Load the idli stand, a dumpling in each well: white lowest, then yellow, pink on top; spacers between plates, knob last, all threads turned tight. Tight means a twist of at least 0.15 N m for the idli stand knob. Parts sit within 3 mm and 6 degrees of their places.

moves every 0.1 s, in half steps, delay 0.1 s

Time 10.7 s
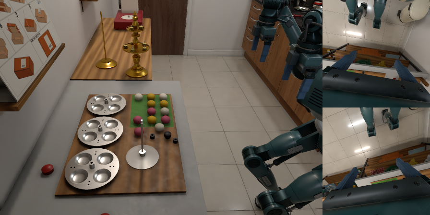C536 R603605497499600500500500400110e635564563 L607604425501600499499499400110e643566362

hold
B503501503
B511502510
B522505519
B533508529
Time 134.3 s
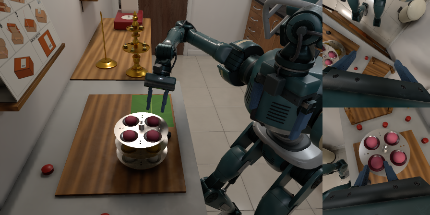C536 R496635433490581443402481490042e524596536 L563589361501600500545499411110e624552321

R527520524522432518500e493490493
R525520526522432518500
R527520527522432518500
R527520527522432518500
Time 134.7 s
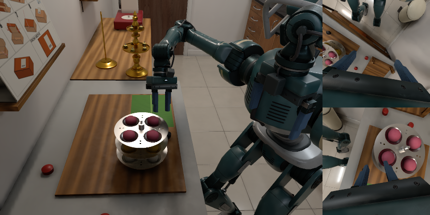C536 R503639439504590456424474440042e522594534 L564589361501600500545499411110e624551321

R525518528522432518500
R522518528520434517500
R521520527520434517500e488488484
R521520527522432518500e488484484
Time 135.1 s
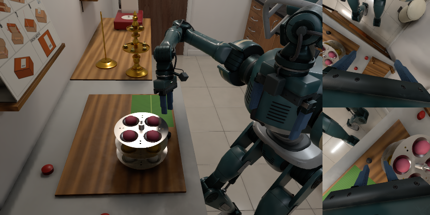C536 R508644445509596475468479408042e520593531 L563589361501600500545499411110e624551321

R518524527522434518500
R516532524520436517500
R508550515518446514500
R499568501513458512500
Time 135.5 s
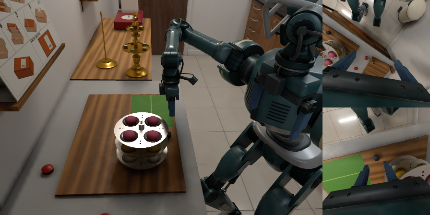C536 R512650450503600495518494402042e517592527 L564589361501600500545499411110e624551321

R491576490508478506500
R487574485501494501500e479510470
R487562485e483510472
R489546488
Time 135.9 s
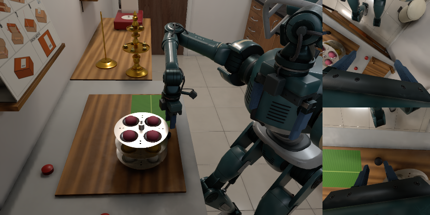C536 R509667448500600500532500405042e511595520 L563589361501600500545499411110e624551321

R495526494500500500500
hold
hold
hold
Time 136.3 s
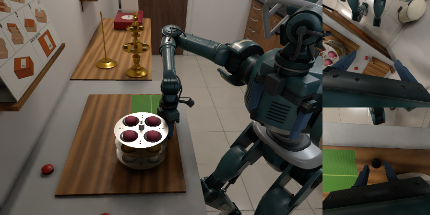C536 R508671447500600500532500405042e510596519 L564589361501600500545499411110e624551321

hold
R499512499
R499524499
R500530500
R500528500
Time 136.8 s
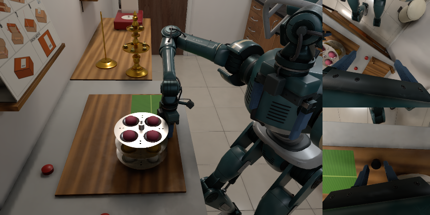C536 R508675446500600500532500405042e510597518 L563589361501600500545499411110e624551321

R500516500
hold
hold
R500500500500500500460
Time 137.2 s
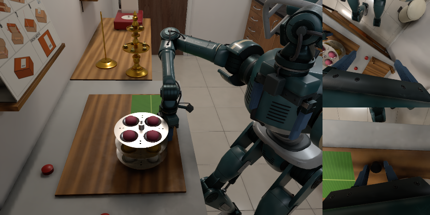C536 R508677446500600500532500405042e509598517 L563589361501600500545499411110e624551321

R500500500500500500460
R500500500500500500462
hold
R501498501
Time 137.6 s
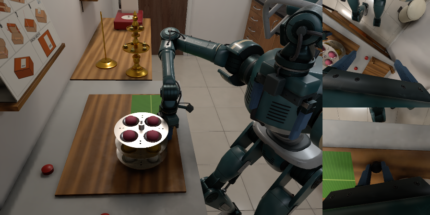C536 R508677446500600500532500405029e509598517 L563589361501600500545499411110e624551321

R507486507
R512468513
R517440519
R520418522
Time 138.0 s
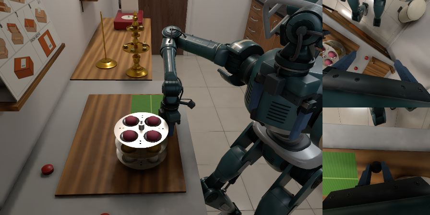C536 R511670449500600500532500405028e512596522 L563589361501600500545499411110e624551321

R509406510500496500500
R495404494500490500500e510464505
R481416479501478499500e495460480
R474432467501468499500
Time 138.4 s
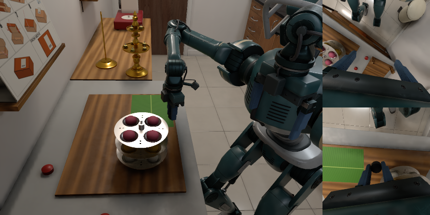C536 R510650449500600500541500409028e515589524 L564589361501600500545499411110e624551321

R468444461500466500500
R465448461500464500500
R464452460500464500500
R462454454499466501500
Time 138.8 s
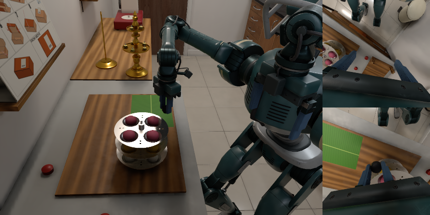C536 R503638440500600500564500423028e511584515 L563589361501600500545499411110e624551321

R454456445500468503500
R446462436501470501500e480474429
R439474428500476500500e480478421
R439488428500484500500
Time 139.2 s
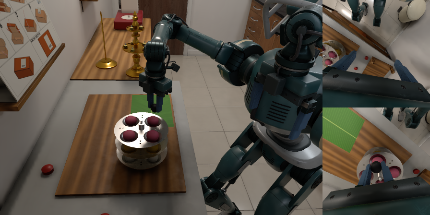C536 R492629426500600500579500439028e506579500 L564589361501600500545499411110e624551321

R452498443
R468502464
R484502482
R495502494499500501500
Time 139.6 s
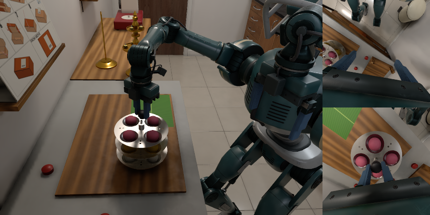C536 R484629418500600500581500442028e504579489 L563589361501600500545499411110e624551321

hold
hold
R501510501
R500520500
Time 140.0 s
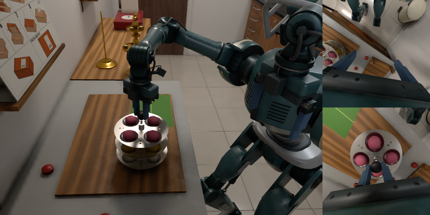C536 R484630417500600500581500442028e504580490 L564589361501600500545499411110e624551321

R499522501
R499520501500508500500
R500514500500546500500
R500506500500586500500e504488499
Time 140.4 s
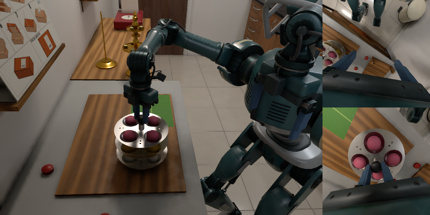C536 R484634417500600500572500431028e504581490 L564589361501600500545499411110e624551321

R500506500500604500500
R500508500500608500500
R500508500500608500500e504488499
R500508500501610499500e506484498
